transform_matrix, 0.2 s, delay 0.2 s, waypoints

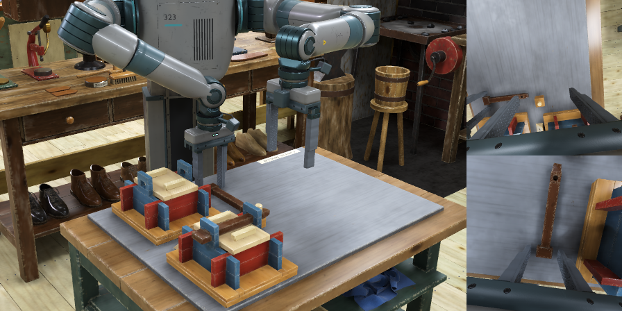R 492 -15 28, 0 0 -100, 39 -92 0, 60. L 702 129 190, 0 0 -100, 91 41 0, 114. Base. Camera 1963 -328 740, -89 23 -38, 24 97 1
right matrix: 0.919 0.394 -0.004 0.492 0.394 -0.919 0.003 -0.015 -0.003 -0.004 -1.000 0.028; gripper: 0.060
left matrix: -0.414 0.910 0.001 0.702 0.910 0.414 -0.002 0.129 -0.002 0.000 -1.000 0.190; gripper: 0.114
base: 0.000 0.000 0.000

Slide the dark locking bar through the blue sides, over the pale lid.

right matrix: 0.917 0.399 -0.001 0.492 0.399 -0.917 -0.003 -0.015 -0.003 0.003 -1.000 0.028; gripper: 0.025
left matrix: -0.413 0.911 0.003 0.702 0.911 0.413 0.003 0.129 0.001 0.003 -1.000 0.190
base: -0.001 0.000 0.000
